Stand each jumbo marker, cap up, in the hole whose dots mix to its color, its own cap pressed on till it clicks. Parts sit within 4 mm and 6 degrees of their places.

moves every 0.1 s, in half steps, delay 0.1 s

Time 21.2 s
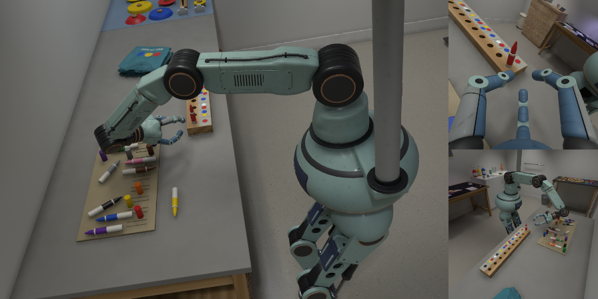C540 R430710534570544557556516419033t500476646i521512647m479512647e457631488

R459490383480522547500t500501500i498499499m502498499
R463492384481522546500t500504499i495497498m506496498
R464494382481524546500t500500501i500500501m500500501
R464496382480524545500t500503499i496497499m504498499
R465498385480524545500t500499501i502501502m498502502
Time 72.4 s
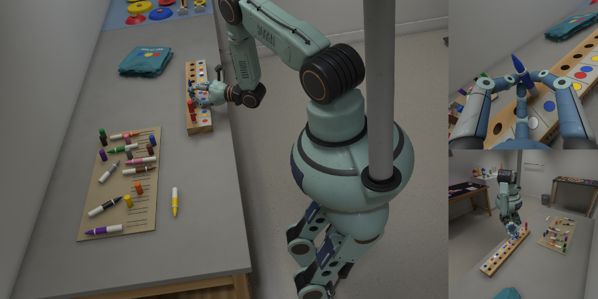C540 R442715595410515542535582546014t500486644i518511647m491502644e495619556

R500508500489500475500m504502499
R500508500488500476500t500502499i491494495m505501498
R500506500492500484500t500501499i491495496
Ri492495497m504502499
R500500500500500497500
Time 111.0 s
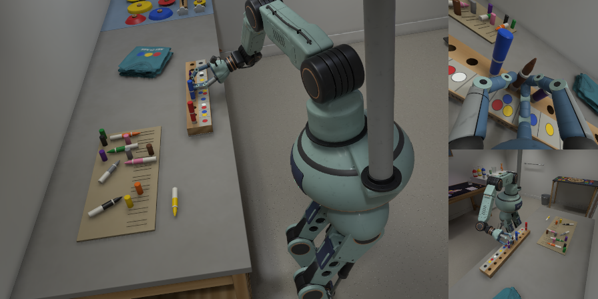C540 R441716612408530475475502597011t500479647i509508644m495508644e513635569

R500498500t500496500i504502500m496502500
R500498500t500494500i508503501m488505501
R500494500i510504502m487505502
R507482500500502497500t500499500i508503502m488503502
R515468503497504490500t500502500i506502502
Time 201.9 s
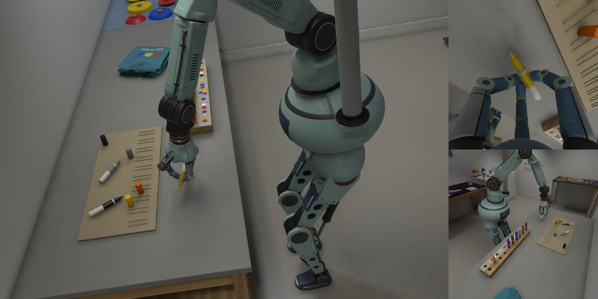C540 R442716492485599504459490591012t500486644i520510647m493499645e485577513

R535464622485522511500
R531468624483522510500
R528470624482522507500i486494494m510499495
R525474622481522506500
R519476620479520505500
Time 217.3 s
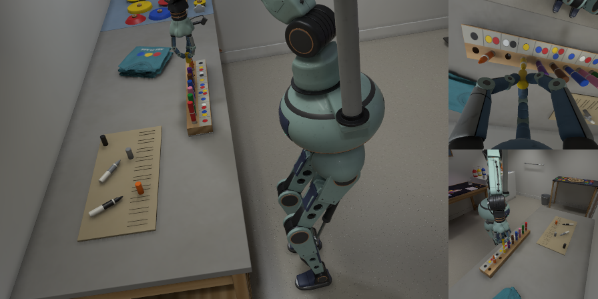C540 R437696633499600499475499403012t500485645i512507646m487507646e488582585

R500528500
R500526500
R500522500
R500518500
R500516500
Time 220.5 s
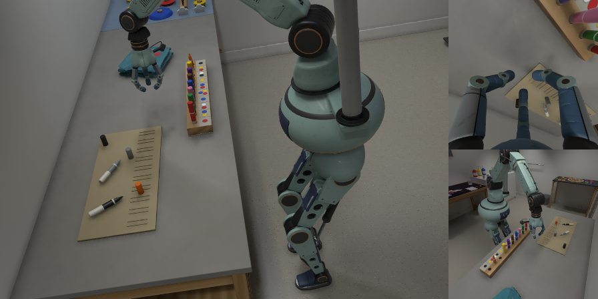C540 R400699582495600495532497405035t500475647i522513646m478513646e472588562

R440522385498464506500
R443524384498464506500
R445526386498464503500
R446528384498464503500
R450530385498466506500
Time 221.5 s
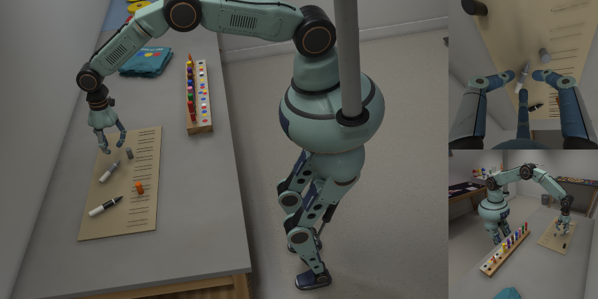C540 R374716520494599490584499446035t500475647i522513646m478513646e456615534

R502544460500474503500
R503536485500482503500
R501520498
R502506501500498500500
hold
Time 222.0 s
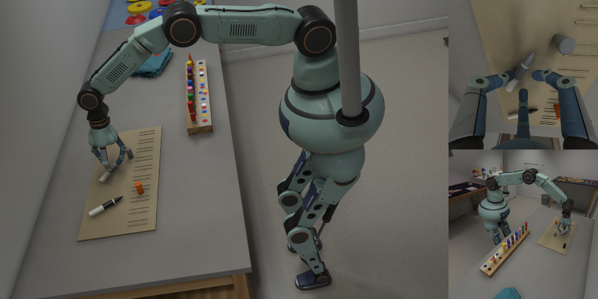C540 R375723514495599490591501458035t500475647i522513646m478513646e454620531

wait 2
R500510503498500499500
R502520504
R502524504498502499500
R499520502
R500512500
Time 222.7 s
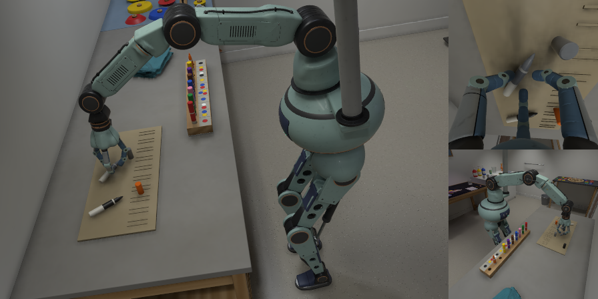C540 R375727515495599489591499458035t500475647i522513646m478513646e454623531

Rt500505500i496497500m504497500
R500502500i491495500m508495500
Rt500505500m505497501
R500504500t500505500i496498500m504498500
Rt500502499i499499499m501499499
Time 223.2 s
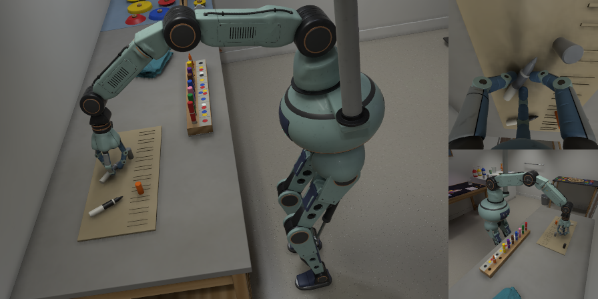C540 R375729515495599489590499457023t500479647i516510647m484510647e453624531

R500504500t500505498i495496497m506496497
Rt500508496i491493495m510494495
Rt500510496i490493495m510494495
Rt500511495m507494496
Ri496493497m503494498
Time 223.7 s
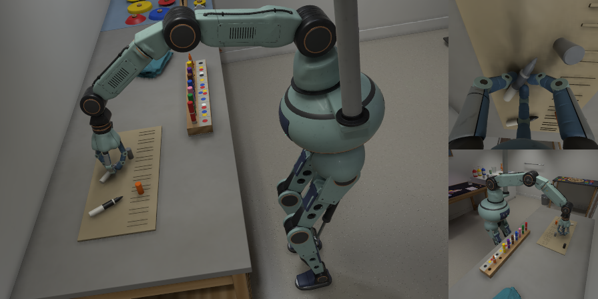C540 R375729515495599489590500457014t500480647i510509644m491508644e453624531

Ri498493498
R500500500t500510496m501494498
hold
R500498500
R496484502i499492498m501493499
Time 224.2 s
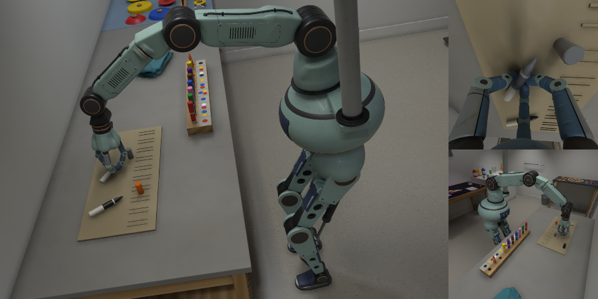C540 R375729515495599489590499457014t500480647i510508644m490508644e453624531

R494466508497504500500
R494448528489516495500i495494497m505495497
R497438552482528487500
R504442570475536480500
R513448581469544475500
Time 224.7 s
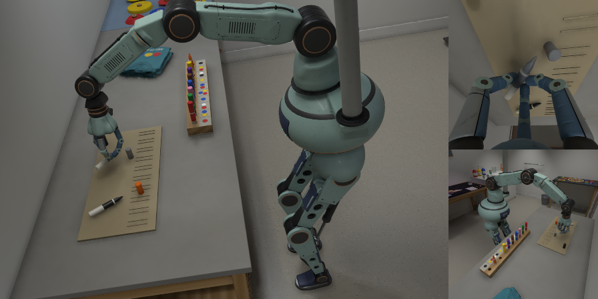C540 R375716525500597477581486442004t500487644i507505643m493505642e454619540

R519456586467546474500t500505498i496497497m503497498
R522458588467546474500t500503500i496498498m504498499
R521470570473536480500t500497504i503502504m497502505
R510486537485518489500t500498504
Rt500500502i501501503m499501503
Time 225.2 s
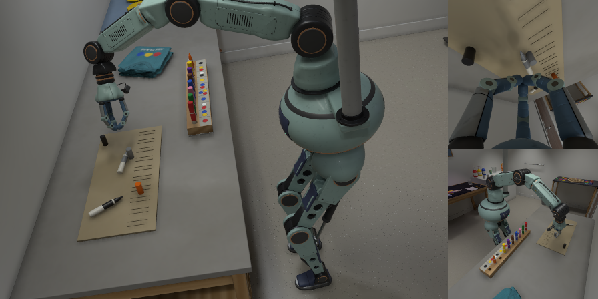C540 R380706543505588453553457426005t500488646i509505645m491504646e455618557

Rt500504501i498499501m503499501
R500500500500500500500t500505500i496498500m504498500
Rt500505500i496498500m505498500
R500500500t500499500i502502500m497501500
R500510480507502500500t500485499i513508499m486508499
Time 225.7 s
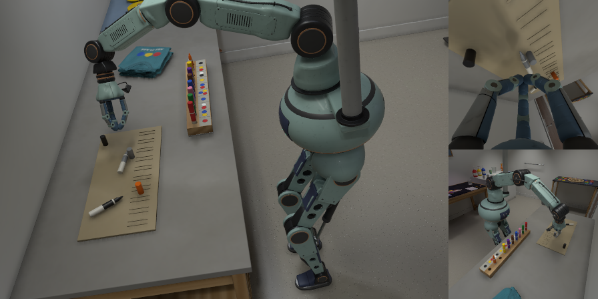C540 R380706543505588452552457426001t500492647i508504647m493504648e455618557

R499522460514504501500i514508500m485508499
R501532448524506500500t500486500i512507500
R500538446530510502500
R501540444532510504500
R502544447532510504500m499501500
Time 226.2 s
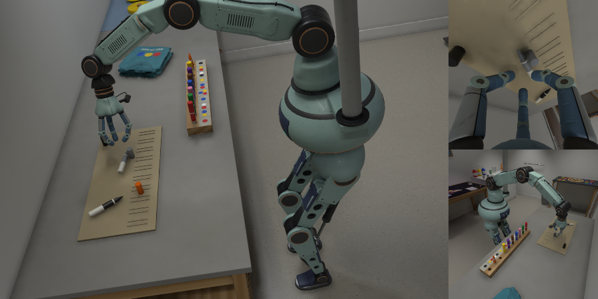C540 R379715530502596473547475415034t500475647i522513646m479512647e455615544

R500544466528508503500
R500538483519506504500
R499524494510504503500
hold
hold
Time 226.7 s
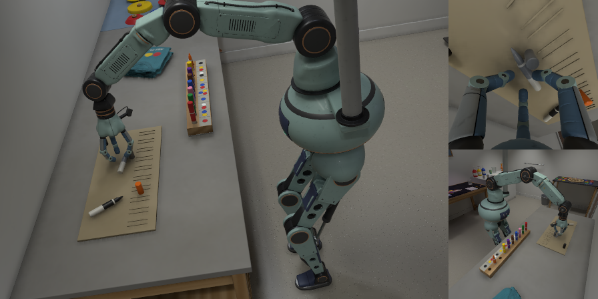C540 R379723526499599488543489410035t500475647i522513646m478513647e455617537

R502500501
hold
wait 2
R500504500
R500508500
R500512500
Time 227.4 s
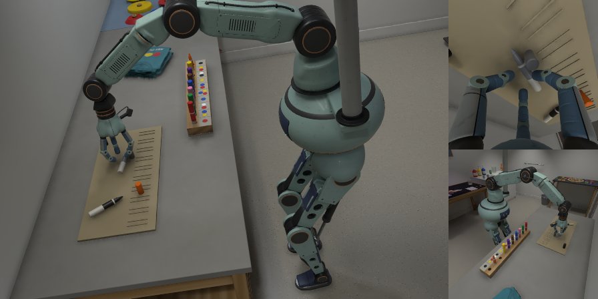C540 R379724526499599487543489410035t500475647i522513646m478513647e455617537

R501512498
R501512498
R501512498
R500512500502500501500
R500510500
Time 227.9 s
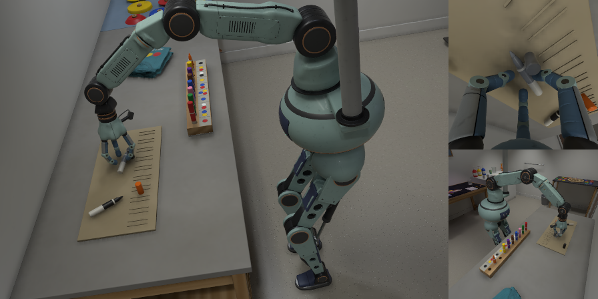C540 R380727525499599488543489410035t500475647i522513646m478513647e454619537

R500510500
R500512500
R500512500
R500500500
hold
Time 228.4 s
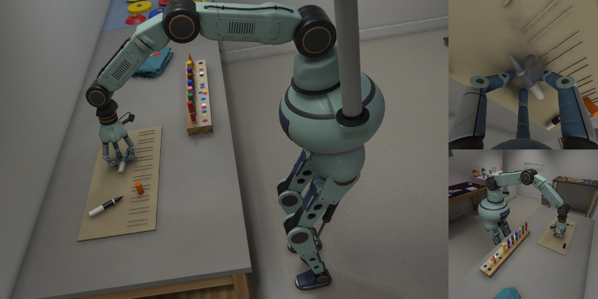C540 R379729526498599488543490410034t500476646i522513646m478513647e454620537

hold
hold
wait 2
R501502498t500505500i496498500m504497500
hold
R500504500t500505500i496498500m505497500
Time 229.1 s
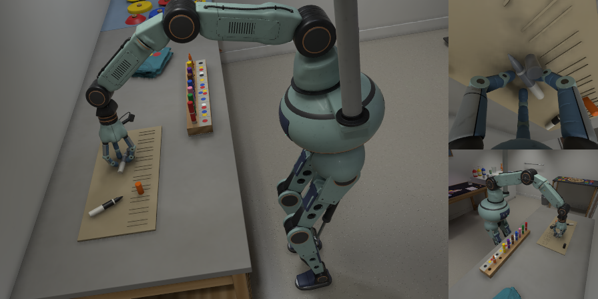C540 R380729525499599488543490410029t500478647i520512647m480511647e454620537

R500504500t500505500i496497500m505498500
Rt500505500i500499500m505498500
Rt500499500m505497500
Rt500498500m505497500
Rm506497500
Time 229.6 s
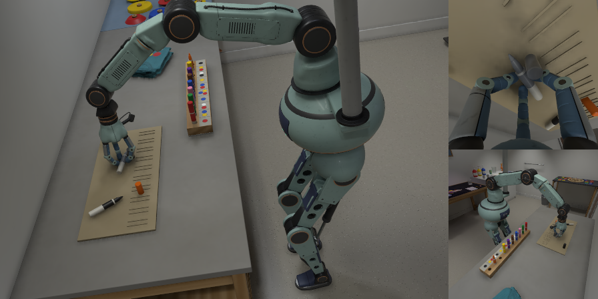C540 R380729525499599488543490410022t500482646i520511647m486507647e454620537

Rt500504499i494497498m505498497
Rt500508498i490495496m508496495
Rt500510496i486493493m511495492
Rt500507497i488494495m508497495
Rt500504498i491494496m505500498
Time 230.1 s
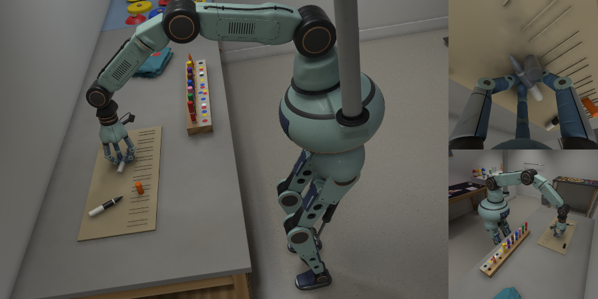C540 R380729525499599488543490410014t500487645i519512647m490502644e454620537

Rt500502499i491494496
R500498500
R497484500498502499500
R496464502497504498500
R492442514489514495500
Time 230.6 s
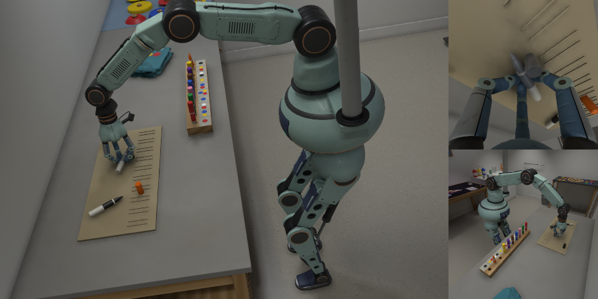C540 R379726526499599487542489410014t500487645i519512647m490502644e454619537

R493428527479526487500
R495430544473534480500
R500436557466540475500
R507444565462544475500t500504499i489492495m507501498
R515448568462544475500t500504498i488492494m508500497
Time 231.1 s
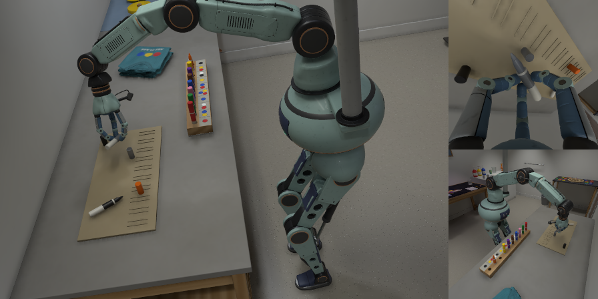C540 R379708537507592461507460409014t500487645i519511647m490502644e455617552

R520454571463542473500t500505498i487491494
R521460573463540473500
R523464574463540473500
R525464575463542473500i486492493
R527468574463540473500m508501497
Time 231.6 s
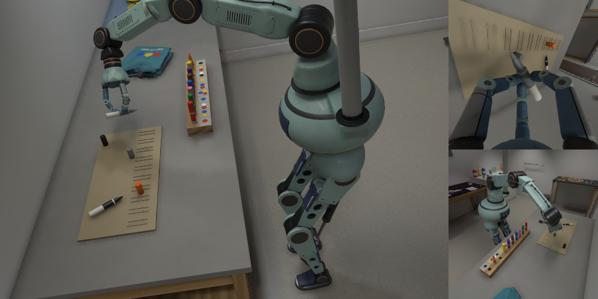C540 R385696555505570429462436433013t500487645i519511647m491502644e458620571

R532470575461540472500
R533472574461540472500i487491493
R533474574460540473500t500502499i489492495m506502498
R533476574460538473500t500501499i490493495m505503498
R535478575461538472500
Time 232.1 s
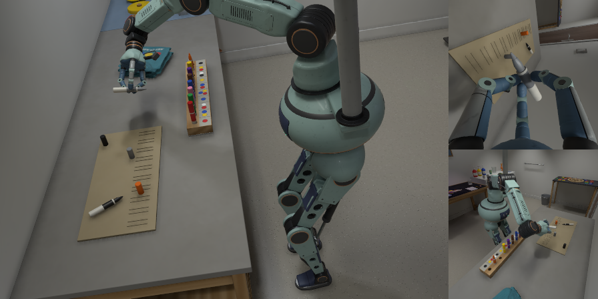C540 R394687575489541409428433479013t500487645i519511647m491502644e465622589

R537480574461538472500m504504499
R539480573460538473500
R540482571460536473500
R541484572458538472500
R541486572458538472500
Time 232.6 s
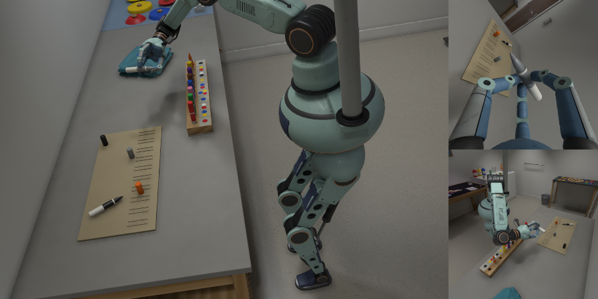C540 R404681595462512408415456529014t500487644i519511647m491503644e475621603

R543488571460536473500
R544490572458536472500
R545492570458538472500
R545494567460536473500
R547496569459536475500
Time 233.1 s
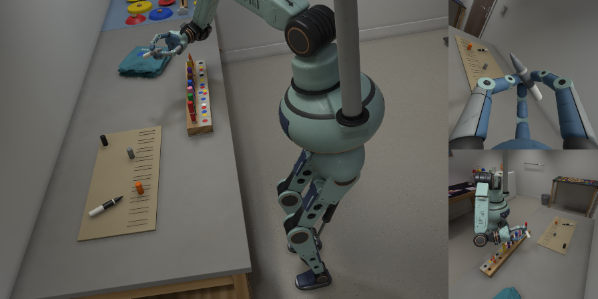C540 R415678614433493426426496567014t500487644i519511647m491503644e487617612

R547502569457538474500
R547508564459536475500
R548514563459536475500t500501500i488494494
R550522561459536475500
R549532555459536475500
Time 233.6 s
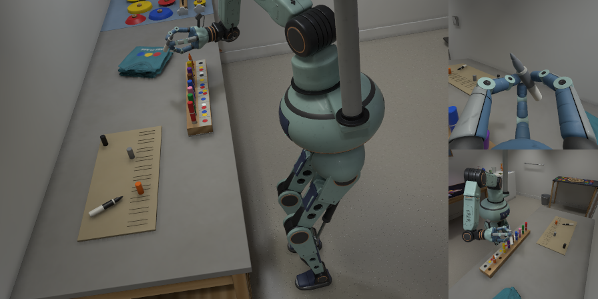C540 R428681633410488458457540581014t500487645i519511647m490503644e498613619

R546544549459538475500
R539558538456538475500t500502499i487492494m507503498
R531568525458536477500t500503498i486491493m508502497
R521576513459536475500t500504499m509502497
R514576505459534475500
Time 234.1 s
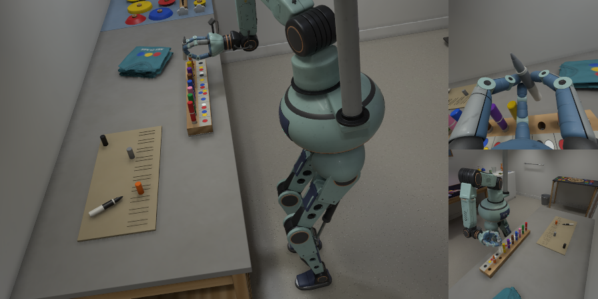C540 R437697643400500495496576565013t500487644i519511647m491503644e502614622

R506562499468528479500m508502497
R501542498478520486500
R501522498489510492500t500501499i488493494m506503498
Rt500500499i489494495m504504499
R500500500
